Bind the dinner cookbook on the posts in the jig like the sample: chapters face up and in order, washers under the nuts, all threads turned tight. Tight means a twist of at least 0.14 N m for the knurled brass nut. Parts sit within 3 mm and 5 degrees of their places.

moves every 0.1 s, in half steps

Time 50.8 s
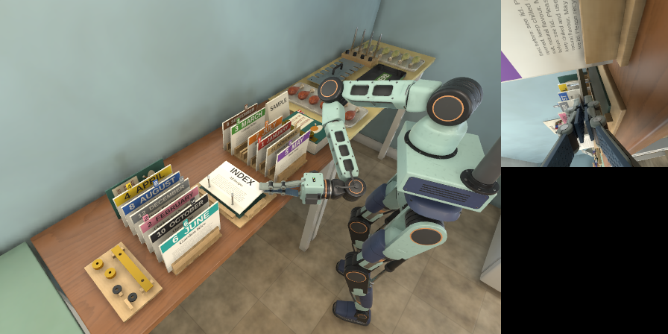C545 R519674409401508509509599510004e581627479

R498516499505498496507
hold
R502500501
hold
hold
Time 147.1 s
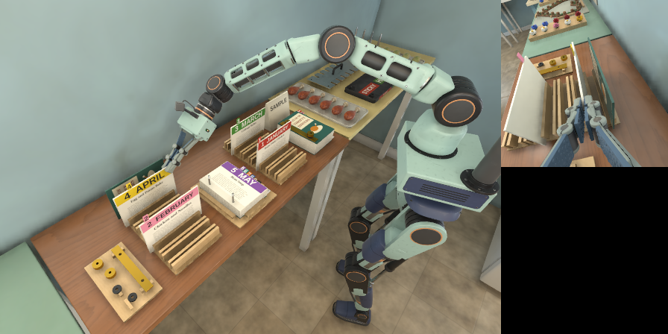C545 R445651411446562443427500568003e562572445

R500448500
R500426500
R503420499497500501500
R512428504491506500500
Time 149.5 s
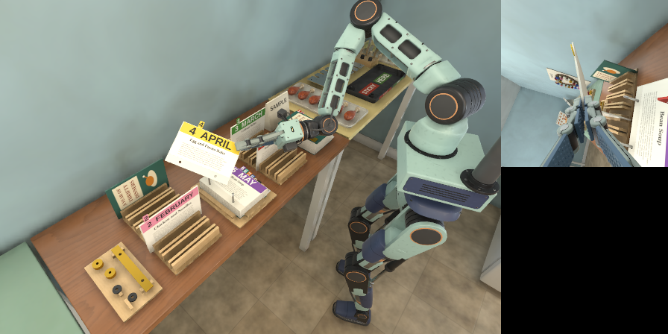C545 R501638417405504470487584552003e596568490

R544536480470520501500
R543538482470520501500
R542540479469520500500
R541540478469520500500
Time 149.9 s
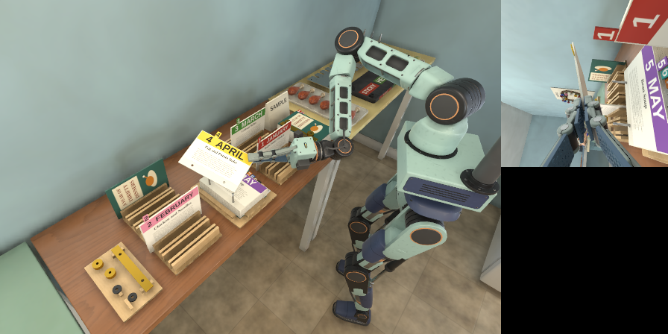C545 R510647413401499485494594533003e590591492

R540540480469522500500
R537540481469522500500
R533540483470520501500
R524538488470520501500
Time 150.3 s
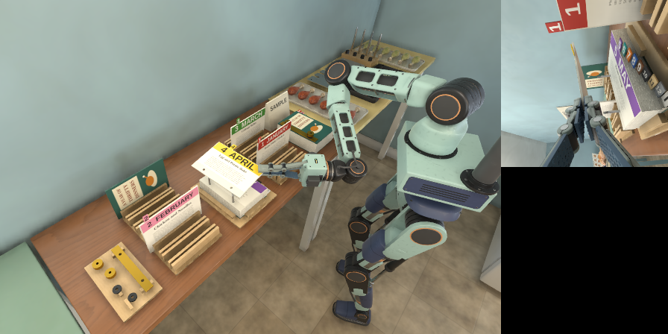C545 R518655409400498501498599511003e587616488

R518536491473518500500
R509528496484512501500
R504518497493504501500
R500510500
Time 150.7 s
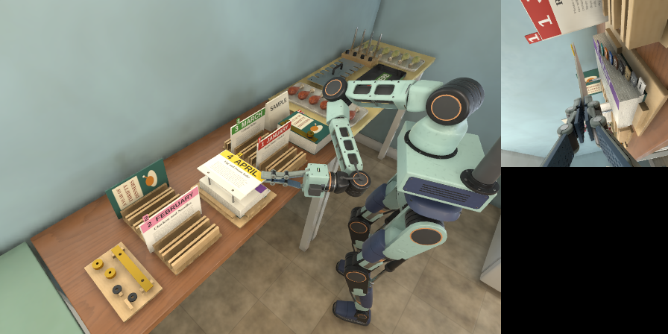C545 R520661408400499509499600500003e587630483

R499506502
hold
hold
hold
R501502498
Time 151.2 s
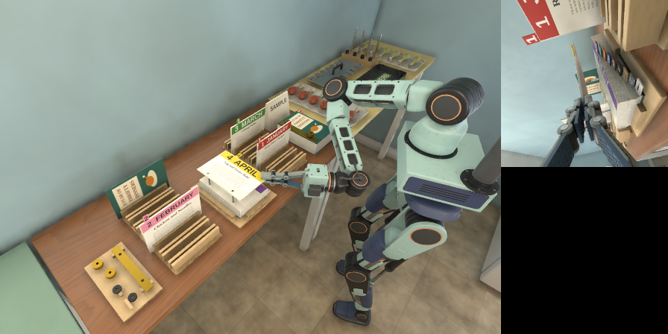C545 R520661408400499509499600500003e587630484

R501508498500502500500
R500514500
R500518500501500498500
R500518500508498493500
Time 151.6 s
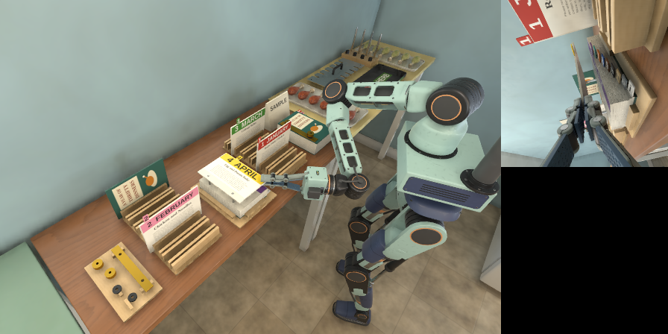C545 R520665408400500509500600501003e587631483

R500516500514500487500
R501510498516500486500
R499508497514500487510
R499504497508500493507
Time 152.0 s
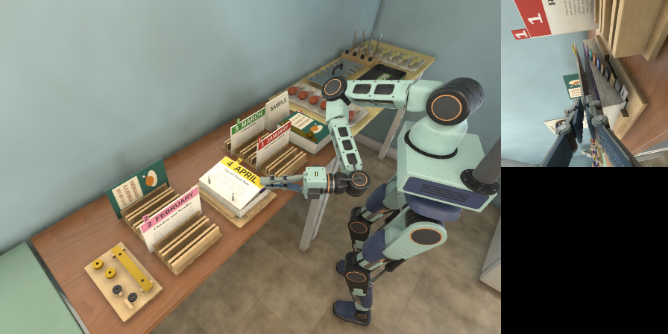C545 R520667408401509510510599512012e586629483

hold
hold
hold
hold
R519498498
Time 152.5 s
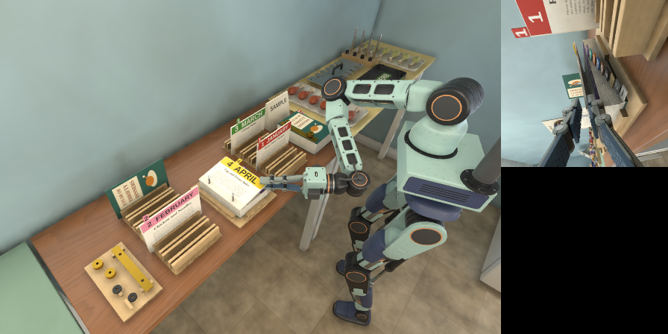C545 R520667408401509510510599512013e585629482

R538496497
R545492496503498499500
R539486498509494500500
R515478506517486502500
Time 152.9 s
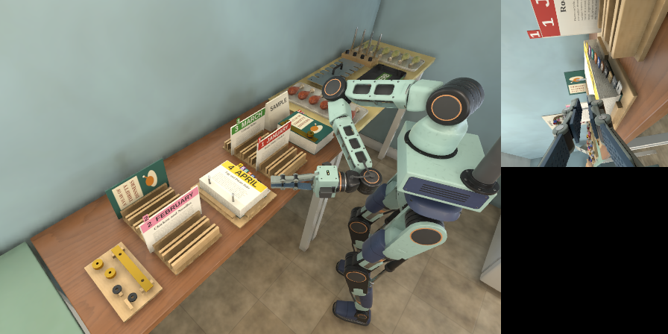C545 R529665407401509507510598517013e586628483

R488472514524478501511
R472474524529476501500
R469478534529476501500
R476480542529474501500
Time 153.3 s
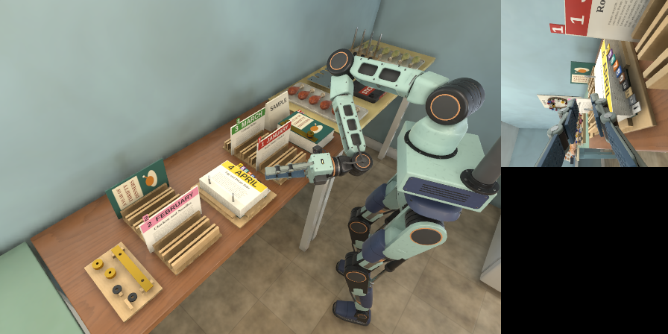C545 R523659413401508491504592538024e587607490

R483478550531474500500
R493474553531476500500
R502470553530476499500
R513466554530476499500
